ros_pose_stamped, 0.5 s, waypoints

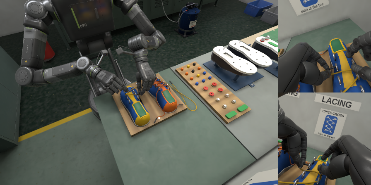R 556 12 124, 55 52 -65, 74 5 67, 4, tips 15 33 125, 15 61 126, 7 43 74, -10 40 66, -21 39 59. L 575 78 91, 22 -33 -92, -97 -16 -18, 0, tips 15 -39 124, 16 -55 125, 7 -44 65, -10 -41 58, -22 -41 53. Base. Camera 934 -85 604, -56 24 -80, 44 90 -4
right_pose: {position: {x: 0.5557, y: 0.0121, z: 0.1242}, orientation: {x: 0.552, y: 0.721, z: 0.412, w: 0.067}}
right_gripper: {position: 0.0040}
right_thumb: {thumb_x: 0.0147, thumb_y: 0.0328, thumb_z: 0.1248}
right_index: {index_x: 0.0154, index_y: 0.0605, index_z: 0.1259}
right_middle: {middle_x: 0.0067, middle_y: 0.0431, middle_z: 0.0739}
right_ring: {ring_x: -0.0098, ring_y: 0.0400, ring_z: 0.0658}
right_little: {little_x: -0.0214, little_y: 0.0391, little_z: 0.0593}
left_pose: {position: {x: 0.5748, y: 0.0782, z: 0.0906}, orientation: {x: 0.735, y: -0.647, z: 0.197, w: 0.051}}
left_gripper: {position: 0.0000}
left_thumb: {thumb_x: 0.0151, thumb_y: -0.0388, thumb_z: 0.1238}
left_index: {index_x: 0.0163, index_y: -0.0546, index_z: 0.1252}
left_middle: {middle_x: 0.0067, middle_y: -0.0440, middle_z: 0.0654}
left_ring: {ring_x: -0.0104, ring_y: -0.0415, ring_z: 0.0583}
left_little: {little_x: -0.0217, little_y: -0.0413, little_z: 0.0527}
base: {forward: 0.0000, left: 0.0000, turn_left: 0.000}

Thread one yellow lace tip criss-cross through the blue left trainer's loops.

right_pose: {position: {x: 0.5554, y: 0.0117, z: 0.1247}, orientation: {x: 0.551, y: 0.722, z: 0.412, w: 0.066}}
right_gripper: {position: 0.0043}
right_thumb: {thumb_x: 0.0147, thumb_y: 0.0324, thumb_z: 0.1249}
right_index: {index_x: 0.0150, index_y: 0.0614, index_z: 0.1259}
right_middle: {middle_x: 0.0066, middle_y: 0.0433, middle_z: 0.0732}
right_ring: {ring_x: -0.0098, ring_y: 0.0398, ring_z: 0.0657}
right_little: {little_x: -0.0212, little_y: 0.0391, little_z: 0.0593}
left_pose: {position: {x: 0.5757, y: 0.0650, z: 0.0894}, orientation: {x: 0.679, y: -0.645, z: 0.292, w: 0.194}}
left_thumb: {thumb_x: 0.0159, thumb_y: -0.0447, thumb_z: 0.1220}
left_index: {index_x: 0.0171, index_y: -0.0494, index_z: 0.1230}
left_middle: {middle_x: 0.0067, middle_y: -0.0439, middle_z: 0.0652}
left_ring: {ring_x: -0.0105, ring_y: -0.0417, ring_z: 0.0582}
left_little: {little_x: -0.0211, little_y: -0.0404, little_z: 0.0533}
base: {forward: 0.0001, left: 0.0005, turn_left: 0.000}
